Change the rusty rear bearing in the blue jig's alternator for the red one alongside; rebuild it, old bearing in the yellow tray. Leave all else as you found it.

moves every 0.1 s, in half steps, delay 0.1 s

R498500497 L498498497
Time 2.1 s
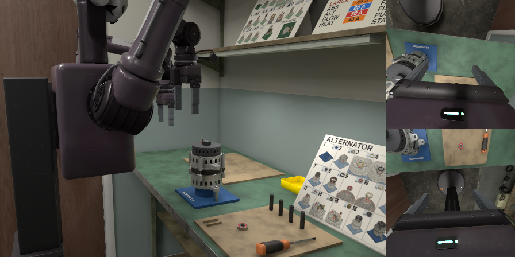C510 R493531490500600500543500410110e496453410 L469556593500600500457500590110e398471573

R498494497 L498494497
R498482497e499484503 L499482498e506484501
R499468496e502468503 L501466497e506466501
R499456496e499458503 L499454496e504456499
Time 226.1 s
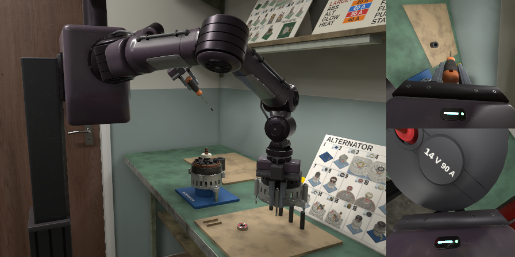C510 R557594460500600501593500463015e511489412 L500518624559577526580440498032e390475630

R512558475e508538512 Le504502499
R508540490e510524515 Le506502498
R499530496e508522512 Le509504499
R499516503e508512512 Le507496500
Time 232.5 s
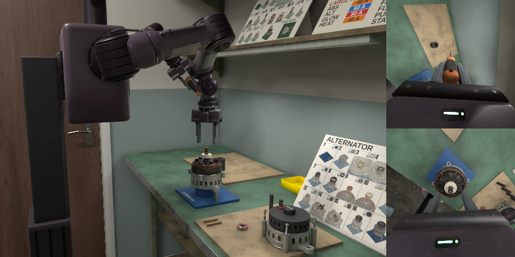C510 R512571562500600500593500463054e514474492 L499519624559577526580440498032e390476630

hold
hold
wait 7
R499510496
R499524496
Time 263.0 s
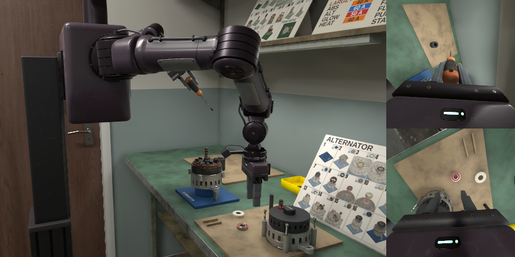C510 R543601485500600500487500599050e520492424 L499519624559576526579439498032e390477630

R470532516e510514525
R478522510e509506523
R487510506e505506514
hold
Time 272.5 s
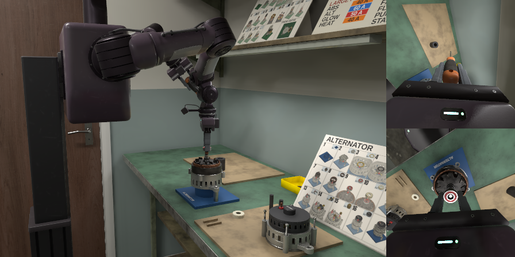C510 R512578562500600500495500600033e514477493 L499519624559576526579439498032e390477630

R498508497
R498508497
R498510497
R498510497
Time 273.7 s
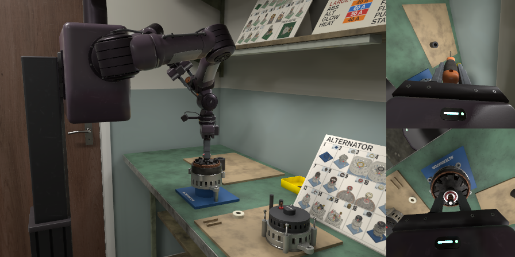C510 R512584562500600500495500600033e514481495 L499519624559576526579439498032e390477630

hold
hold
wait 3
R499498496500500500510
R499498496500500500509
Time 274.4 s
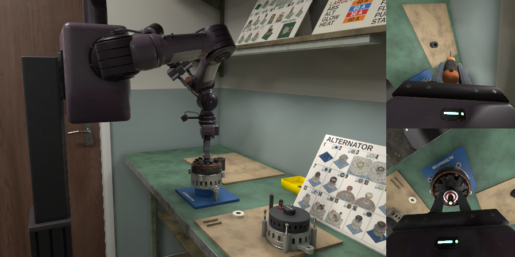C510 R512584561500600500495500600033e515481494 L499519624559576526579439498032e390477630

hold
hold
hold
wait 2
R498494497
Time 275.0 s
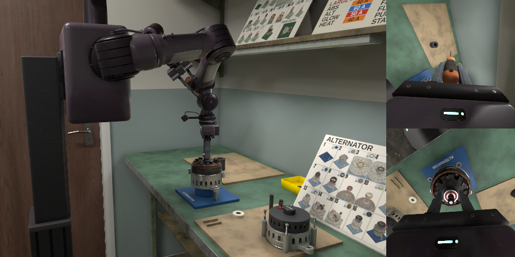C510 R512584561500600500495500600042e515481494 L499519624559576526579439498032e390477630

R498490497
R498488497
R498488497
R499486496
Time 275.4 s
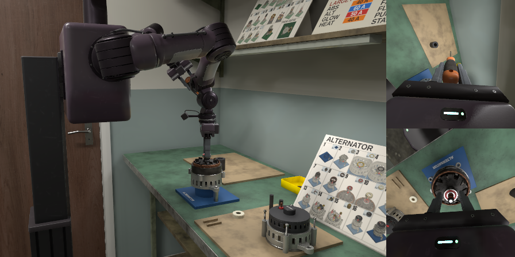C510 R512583561500600500495500600042e515480494 L499519624559576526579439498032e390477630

R499488496
R498492497
R498496497
hold
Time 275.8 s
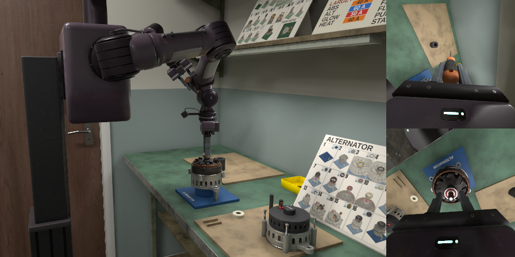C510 R512581561500600500495500600042e515479493 L499519624559576526579439498032e390477630

R498498497500500500478
hold
hold
R501500497
hold
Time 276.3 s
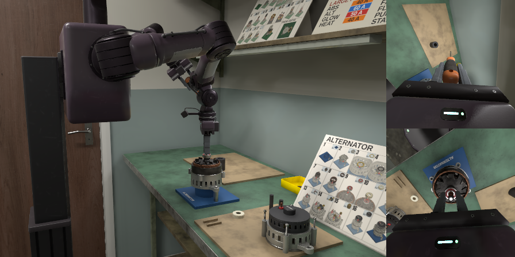C510 R512581561500600500495500600020e515479494 L499519624559576526579439498032e390477630

hold
hold
R498504497
R498510497
R498510497
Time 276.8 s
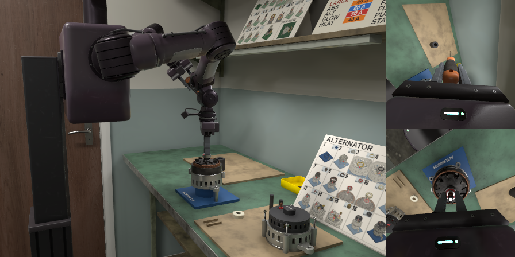C510 R512582561500600500495500600020e515480494 L499519624559576526579439498032e390477630

R499512496
R499516496
R499520496
R499524496
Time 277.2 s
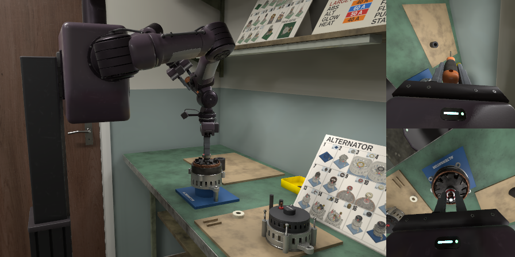C510 R512582562500600500495500600020e515480494 L499518624559576526579439498032e390477630

R499526496
hold
R499524496
R499508496
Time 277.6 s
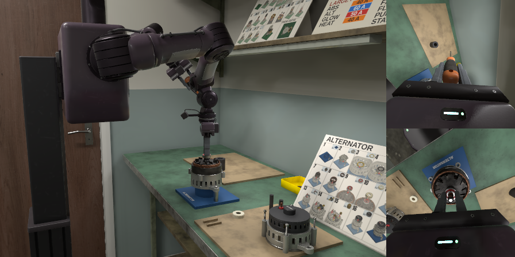C510 R512582562500600500495500600020e514480495 L499518624559576526579439498032e390477630

R498494494
R499490496
hold
R495494493
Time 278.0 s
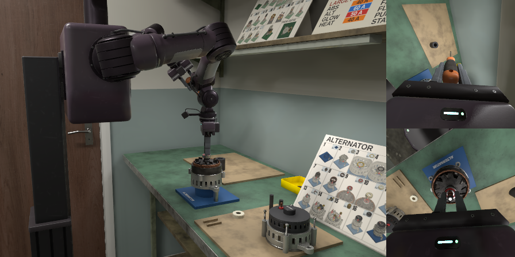C510 R512581562500600500495500600020e515480494 L500519625559576526579439498032e390477630

hold
R498496497
R499488498
R501474497
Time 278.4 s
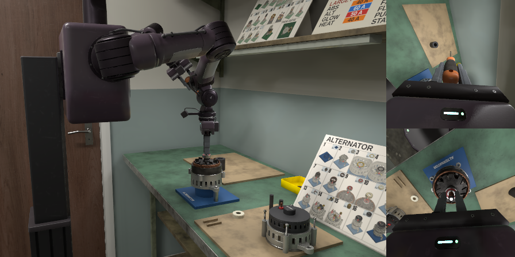C510 R512580561500600500495500600020e515479493 L499518624559576526579439498032e390477630

R501460497
R500450493
R505444482
R510444469500500500534
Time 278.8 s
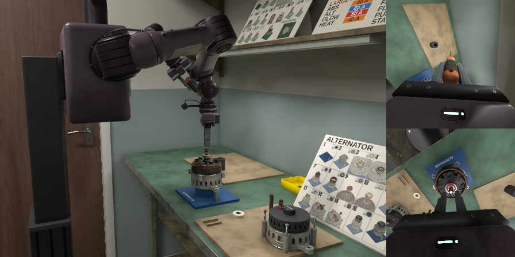C510 R512573561500600500495500600020e515475492 L499519624559576526579439498032e390477630

R518462456
R524484447e513484459
R529510436e517496454
R532530430e522508446
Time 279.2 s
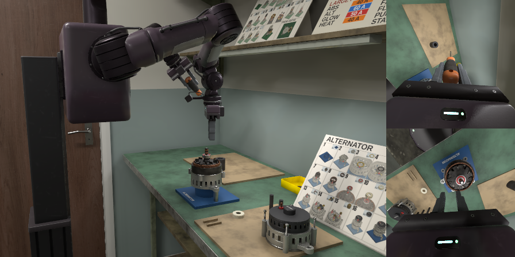C510 R517565551500600500495500600033e517469482 L499519624559576526579439498032e390477630

R531548425e523520448
R531558425e520526452
R532564430
R530566431
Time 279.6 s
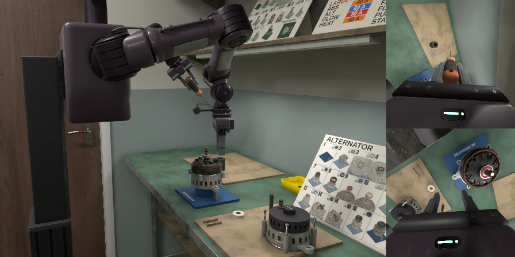C510 R524576536500600500495500600054e522473470 L499519624559576526579439498032e390477630

R530566431
R530568431
R530570434
R529568439
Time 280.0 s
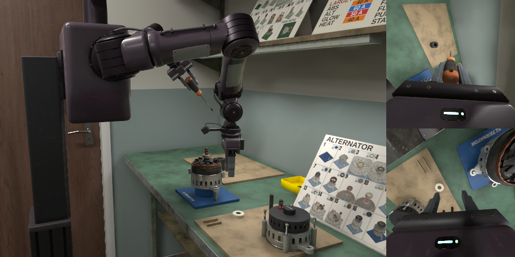C510 R531591521500600500495500600054e525480460 L499519624559576526579439498032e390477630

R523560448e505546472
R517550457e503540476
R512540468e501528487
R508528480e500528493
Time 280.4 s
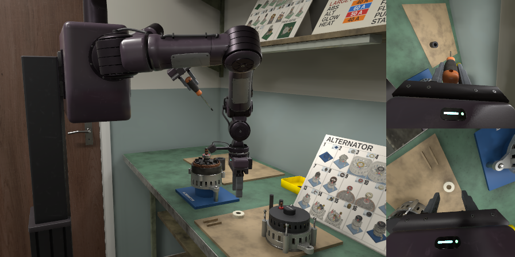C510 R536603512500600500495500600054e526488453 L499519624559576526579439498032e389477630

R503514491e501518494
Re500510500
hold
hold
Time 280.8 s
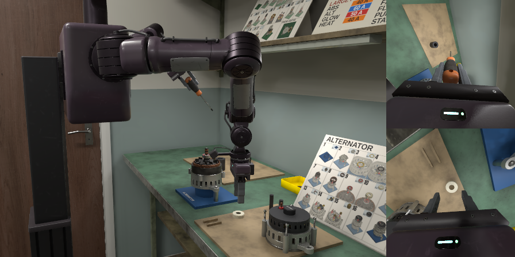C510 R537607509500600500495500600054e526492451 L499519624559576526579439498032e389477630

R498500497
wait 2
R497500499
hold
R499498498
hold
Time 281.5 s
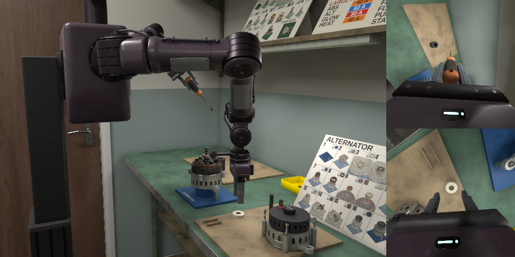C510 R537608510500600500495500600054e526492451 L499519624559576526579439498032e390477630

hold
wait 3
R499512498
R499526498
R499538498e500536510
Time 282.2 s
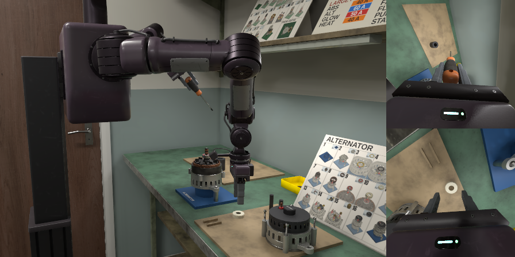C510 R537609510500600500495500600054e526493452 L499519624559576526579439498032e390477630

R498542501e498546508
R499546498
R500542500
R499532498
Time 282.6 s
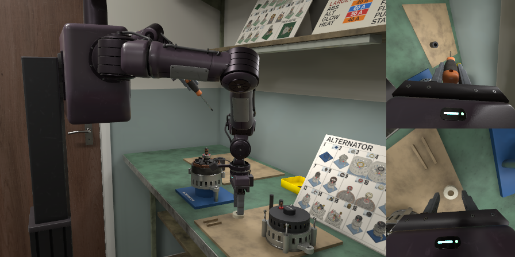C510 R537619510500600500495500600054e526501453 L499519624559576526579439498032e390477630

R499520498e496522505
hold
R498502497
hold
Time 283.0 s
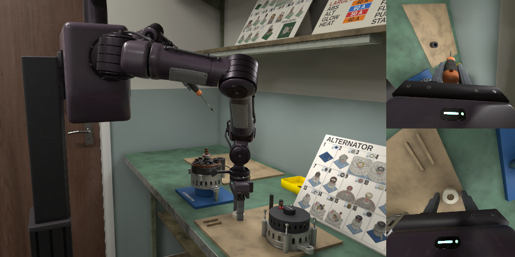C510 R537623510500600500495500600054e526505454 L499519624559576526579439498032e389477630

R499498498500500500460
R499498498500500500460
R499500498500500500460
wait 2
R499500496500500500460
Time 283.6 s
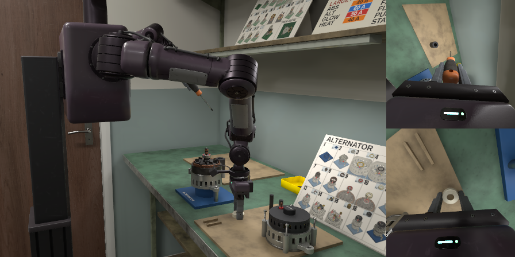C510 R537623511500600500495500600040e526505455 L499519624559576526579439498032e389477630

hold
hold
R499490496
R498478497
R497462502
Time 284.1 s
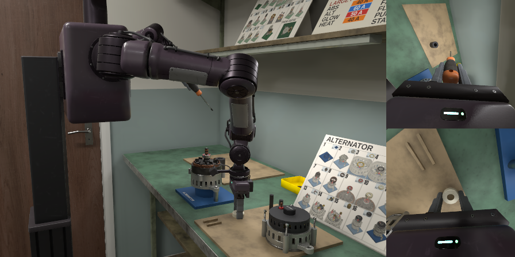C510 R537622510500600500495500600039e526504454 L499519624559576526579439498032e390477630

R495452506
R491440516
R485430525
R479424536
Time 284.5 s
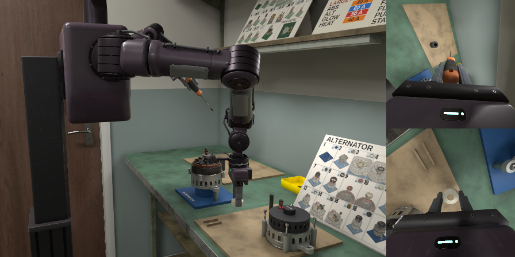C510 R536610513500600500495500600039e526499452 L499519624559576526579439498032e389477630

R474424547
R469424558
R466424564e497462553
R463426566
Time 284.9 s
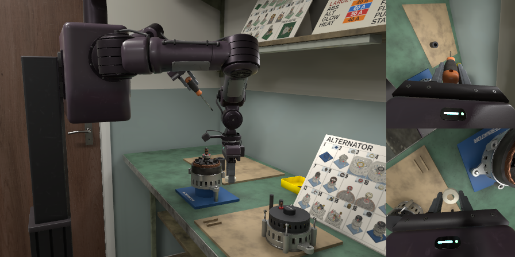C510 R530594525500600500495500600039e526492457 L499519624559576526579439498032e389477630

R463426569
R463428569e485454563
R463428569e479446568
R462432572e469442572
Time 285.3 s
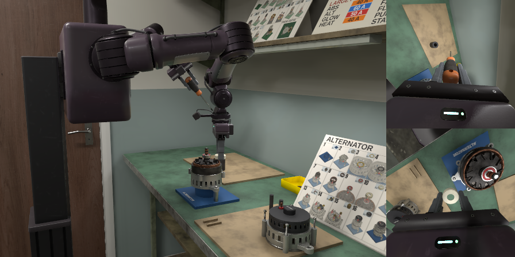C510 R522577541500600500495500600039e524483470 L499519624559576526579439498032e390477630

R462438572e465450573
R465446565e462454565
R471456554e466466553
R478470539e474484540
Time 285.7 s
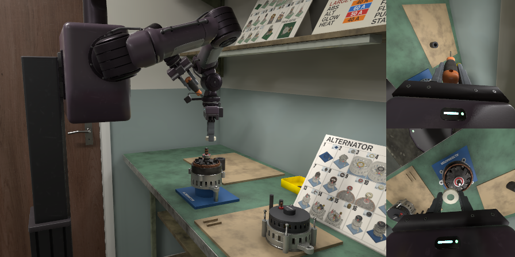C510 R514565556500600499495501600039e517471485 L499519625559576526579439498032e390477630

R484480526
R491490511
hold
hold
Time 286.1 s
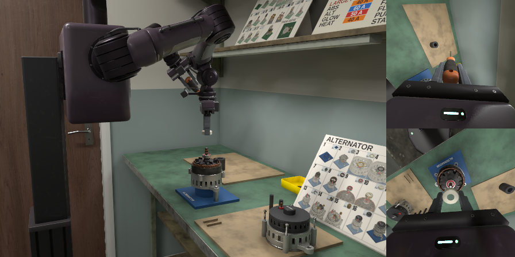C510 R512561562500600500495500600039e513469490 L499519624559576526579439498032e390477630

hold
hold
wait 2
R499510498
R499522498
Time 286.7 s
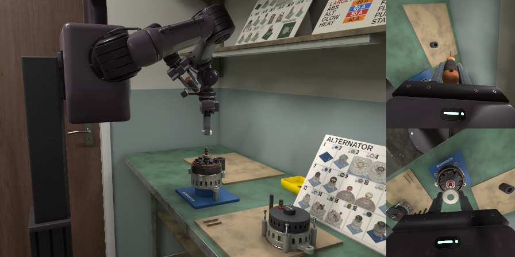C510 R511561562500600500495500600039e513469490 L499519624559576526579439498032e390477630

R499530496
R499534496
R498536497
R498536497
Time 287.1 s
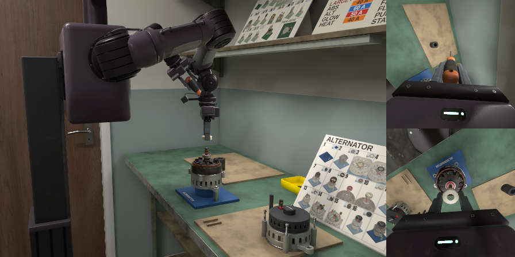C510 R512567562500600500495500600039e514472492 L499519624559576526579439498032e390477630

R498526497502500499500
R499514496
R499504496
hold
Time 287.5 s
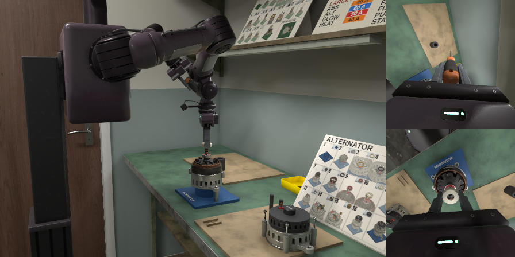C510 R512574562500600500495500600039e514476492 L499519624559576526579439498032e390477630

hold
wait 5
R501500497
R501504497
R498508497
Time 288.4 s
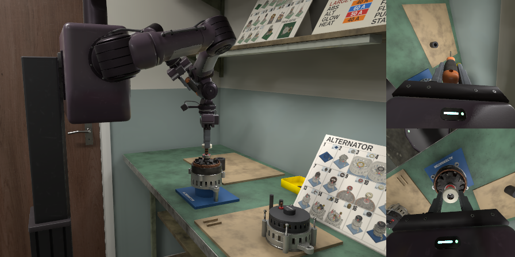C510 R512574562500600500495500600039e514476492 L499519624559576526579439498032e390477630

R498510497
R498510497
R498510497
R499510496
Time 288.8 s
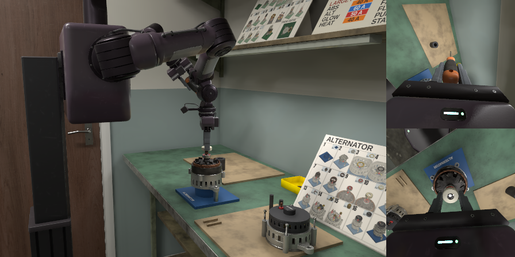C510 R512577562500600500495500600039e515477493 L499519624559576526579439498032e390477630

R499510496
R499508496
R498508497
R498510497
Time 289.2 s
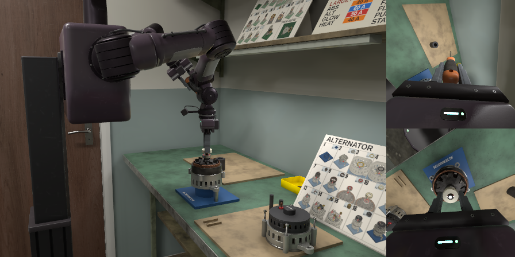C510 R512579562500600500495500600039e515479493 L499519624559576526579439498032e390477630

R498510497
R498510497
R498510497
R501510497
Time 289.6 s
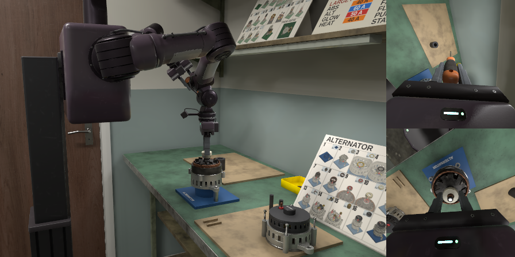C510 R512581562500600500495500600039e515480494 L499519624559576526579439498032e390477630

R501498497
R499492498
hold
hold
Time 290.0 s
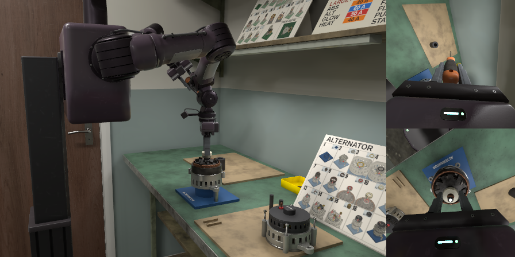C510 R512582562500600500495500600039e515480494 L499519624559576526579439498032e390477630

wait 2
R501500497
R501504497
R498510497
R498514497
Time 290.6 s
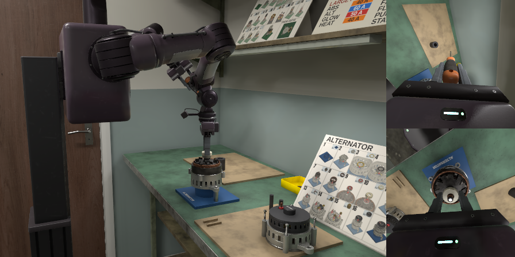C510 R512581562500600500495500600039e515480494 L499519624559576526579439498032e390477630

R501498497
hold
hold
hold
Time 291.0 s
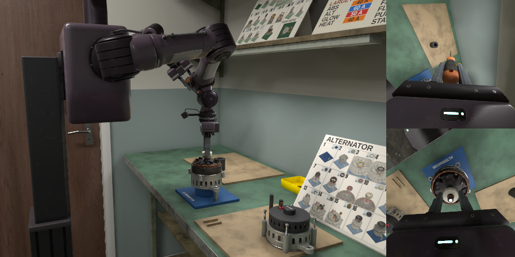C510 R512582562500600500495500600039e515481494 L500519625559576526579439498032e390477630

hold
hold
hold
R499500498
R497502499
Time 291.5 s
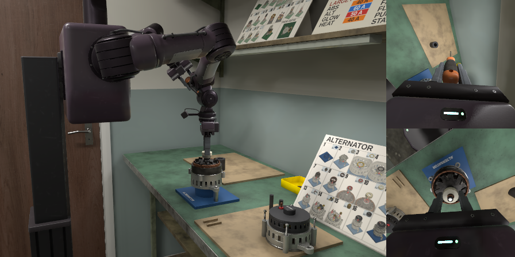C510 R512581562500600500495500600039e515480494 L499519624559576526579439498032e390477630

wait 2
R498504497
hold
R497506495
hold
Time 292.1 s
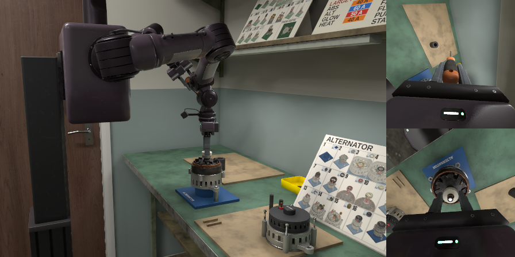C510 R512581562500600500495500600039e515481494 L499519624559576526579439498032e390477630

R499504496
hold
R502498496
hold
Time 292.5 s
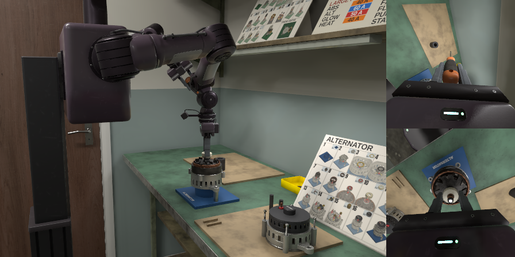C510 R512582562500600500495500600039e515481494 L499519624559576526579439498032e390477630

R501498497
R500498500
hold
R497498499
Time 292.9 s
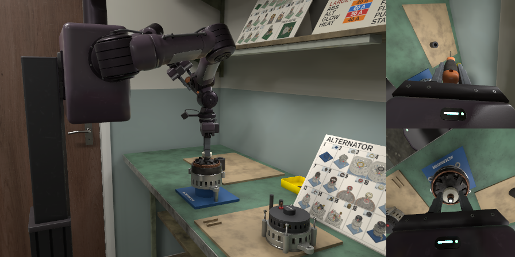C510 R512582562500600500495500600039e515481494 L499519624559576526579439498032e390477630

hold
R498498497
hold
hold
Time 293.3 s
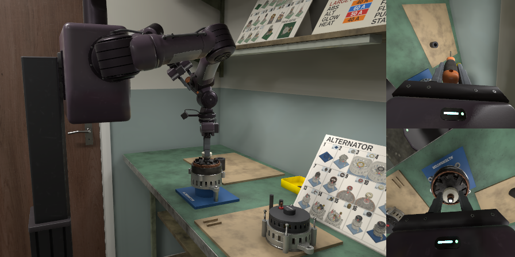C510 R512582562500600500495500600039e515481494 L499519624559576526579439498032e390477630

hold
R499500496
R499504496
R498508497
R499508498
R499506498
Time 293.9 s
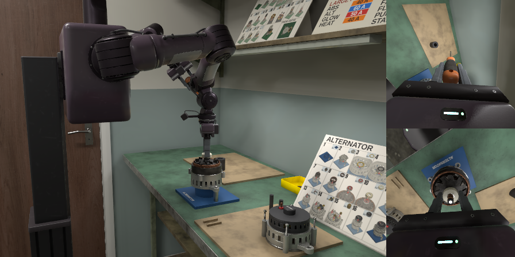C510 R512584562500600500495500600039e515482494 L499519624559576526579439498032e390477630

R498498497
hold
hold
hold
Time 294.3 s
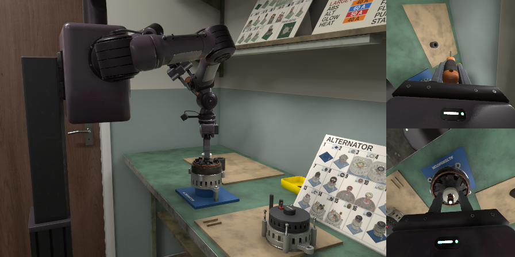C510 R512584562500600500495500600039e515482494 L499519624559576526579439498032e390477630

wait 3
R501500497
R501504497
R499506498
R498508497
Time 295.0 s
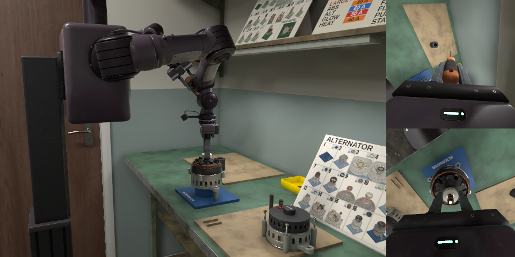C510 R512584562500600500495500600039e515482494 L499519624559576526579439498032e390477630

R499498496
hold
hold
hold
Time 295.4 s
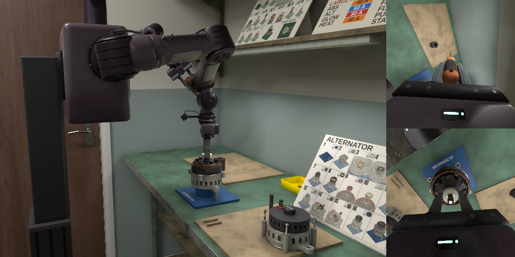C510 R512584562500600500495500600039e515482494 L499519624559576526579439498032e390477630

hold
hold
R499500498
R498502501
